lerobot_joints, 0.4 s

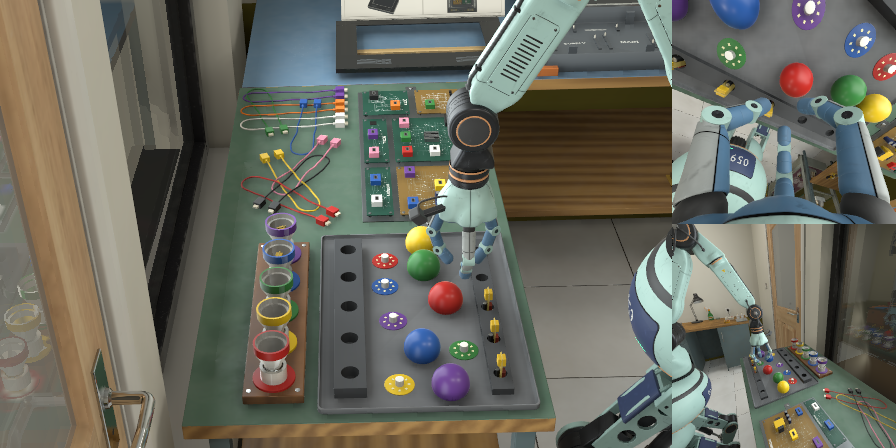R joints 3 11 131 0 28 87, 336 -17 103, 1 0 -100, 0 -100 0, 36, tips 0 -26 146, 22 13 146, -22 13 146. Torso joints 256. Base. Camera 504 1289 1061, 2 -83 -56, -100 0 -3
{"j1.pos": 2.6, "j2.pos": 11.2, "j3.pos": 131.1, "j4.pos": 0.3, "j5.pos": 28.3, "j6.pos": 87.4, "grip.pos": 25, "thumb_x.pos": 0.0, "thumb_y.pos": -25.8, "thumb_z.pos": 146.2, "index_x.pos": 22.1, "index_y.pos": 13.0, "index_z.pos": 146.1, "middle_x.pos": -22.4, "middle_y.pos": 13.2, "middle_z.pos": 146.5, "t1.pos": 255.9, "forward.pos": 0.0, "left.pos": 0.0, "turn_left.pos": 0.0}

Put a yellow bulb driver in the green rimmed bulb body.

{"j1.pos": 1.2, "j2.pos": 11.4, "j3.pos": 138.8, "j4.pos": 0.1, "j5.pos": 20.8, "j6.pos": 89.0, "grip.pos": 25, "thumb_x.pos": 0.0, "thumb_y.pos": -25.9, "thumb_z.pos": 146.2, "index_x.pos": 21.9, "index_y.pos": 13.0, "index_z.pos": 146.1, "middle_x.pos": -22.3, "middle_y.pos": 13.3, "middle_z.pos": 146.5, "t1.pos": 255.9, "forward.pos": 0.0, "left.pos": 0.0, "turn_left.pos": 0.0}
